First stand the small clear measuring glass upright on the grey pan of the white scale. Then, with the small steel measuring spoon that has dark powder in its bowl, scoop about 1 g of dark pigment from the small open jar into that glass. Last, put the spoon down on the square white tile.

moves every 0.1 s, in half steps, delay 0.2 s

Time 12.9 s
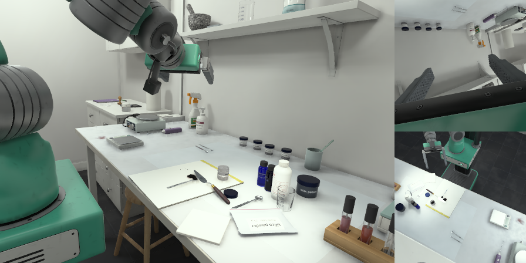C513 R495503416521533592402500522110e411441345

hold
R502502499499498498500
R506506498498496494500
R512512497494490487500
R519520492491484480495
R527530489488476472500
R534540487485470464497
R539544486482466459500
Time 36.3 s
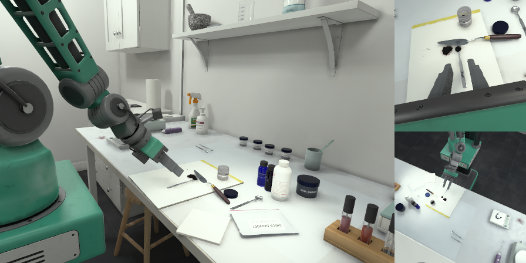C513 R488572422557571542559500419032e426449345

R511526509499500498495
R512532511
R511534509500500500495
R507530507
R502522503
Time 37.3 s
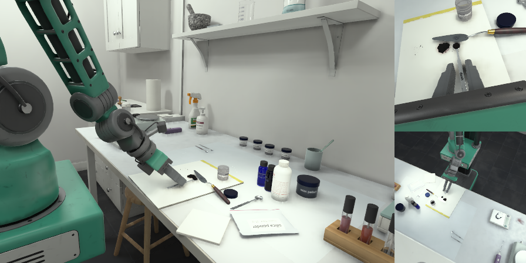C513 R491581425557571541558500419022e430454357

R500500500500500500500
hold
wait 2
R500502500
R500504500
R500508500
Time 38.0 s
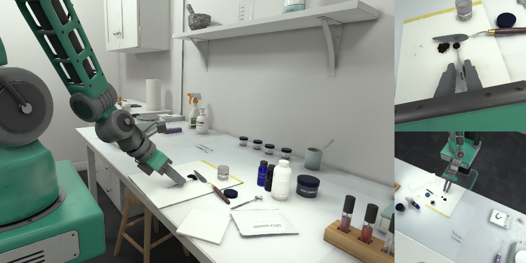C513 R491582425558571541558500419019e430454357

R500510500
R499510498
R500500500
hold
hold
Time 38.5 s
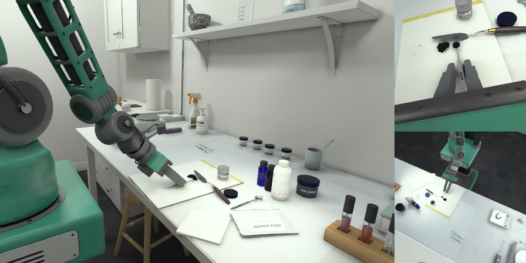C513 R491582425558570541558500419019e430454358

hold
hold
hold
R499500498500500500481
hold
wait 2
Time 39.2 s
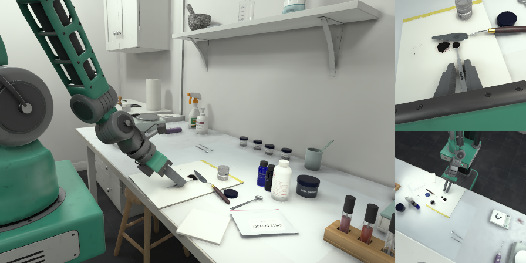C513 R491582425558571541558500419019e430454358

hold
hold
hold
hold
hold
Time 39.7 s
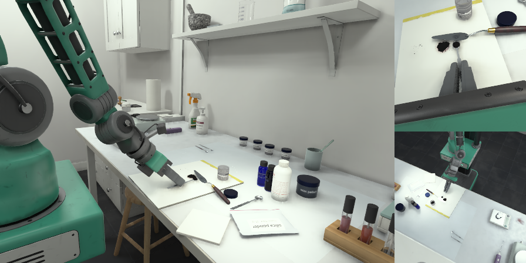C513 R491582425558571541558500419008e430454358

R500494500
R500488500
R501478502
R502470503499504503500
R506460506499508506500
R510454508498514511500
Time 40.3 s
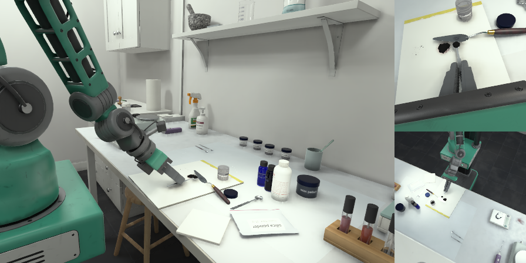C513 R491579425557571541558500418008e429452355

R515454512497520517500
R518456517496526519500
R520460518496528519500
R521462520496530522500
R522468519497530524500
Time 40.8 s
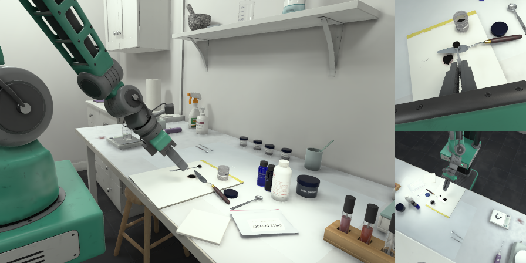C513 R495568428554579529542505409008e428448351

R525472519497530524500
R528480520496530522500
R529484521496530522500
R531488520496530522500
R529488519496530522500
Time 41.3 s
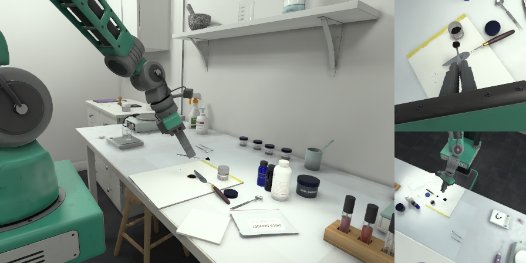C513 R500562432543589515518508402008e433448359

R531490520497530524500
R531494520497530524500
R532496519497530521500
R532500519497528521500
R530506516498524518500
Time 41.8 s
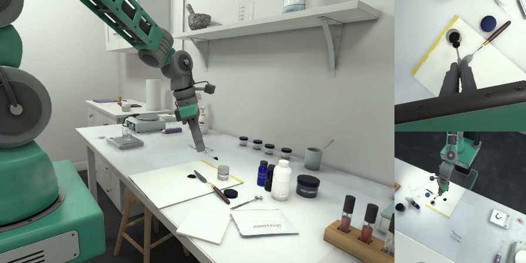C513 R508559437527596502491505401008e442451370

R526510514498520516500
R517510508499514510500
R511506505500508507500
R506504501499504503500
R501500502
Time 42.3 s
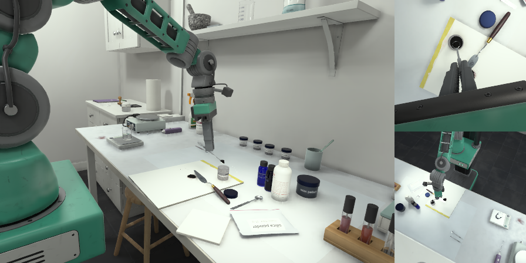C513 R514561440514599497473501404008e451457377

hold
hold
hold
hold
hold
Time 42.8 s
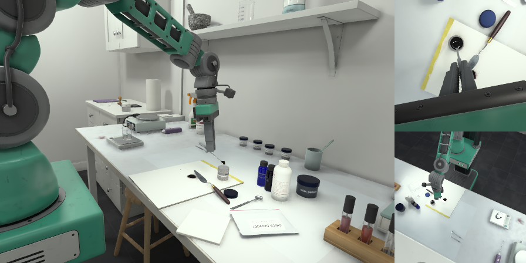C513 R514561441513599496472500404008e451457378

R500504500508506502500
R502508499517514503500
R507514496527524504500
R508518497536530503500
R505516497540534502500
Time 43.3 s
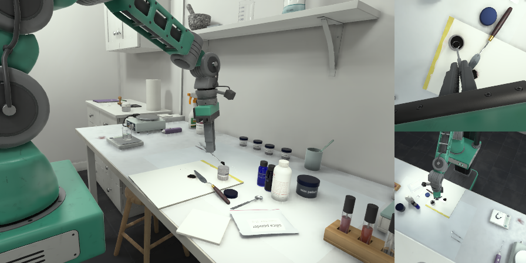C513 R515563441512599505463509407008e451456374

R504510495542536501500
R504506495542538501500
R502504496540538502500
R502502496539536500500
R504500495538536499500
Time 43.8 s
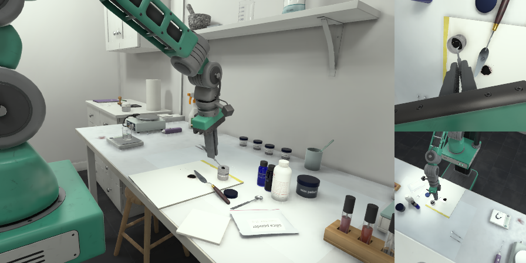C513 R516565440516593532439535428008e448452363

R503502493538538499500
R501502494538538499500
R499502496537540497500
R501498497535540495500
R499500498534540494500
